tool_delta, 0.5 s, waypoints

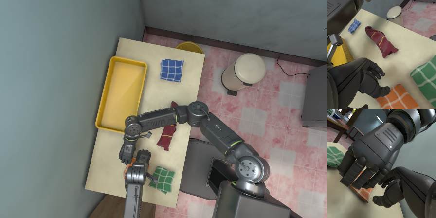R -163 917 -166, -10 92 -38, -24 -39 -89, 29, tips 13 18 104, 17 60 105, 4 60 105, -11 60 103, -23 61 92. L -88 916 -187, -11 92 -38, -24 -40 -88, 28, tips 13 -19 105, 18 -60 105, 3 -60 105, -10 -60 102, -23 -61 92. Base. Camera 995, 0 100 8, 100 0 0

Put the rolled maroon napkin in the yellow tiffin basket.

R500501494502500500500t500500500i500501499m500501500r500500500l500500500 L500501495503500500501t500500500i500500500r500500500l500501500 B500500500
